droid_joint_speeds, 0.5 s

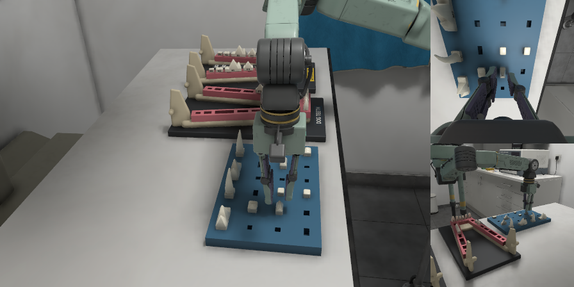R joints 6 109 -95 97 -72 83 2, 605 357 69, 0 -1 -100, -100 4 0, 22. Torso joints 617. Camera 599 960 538, 16 -84 -52, -99 -15 -7

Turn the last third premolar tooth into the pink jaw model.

[0.00, -0.01, -0.01, 0.01, -0.01, -0.02, 0.01, 0.82, 0.000]
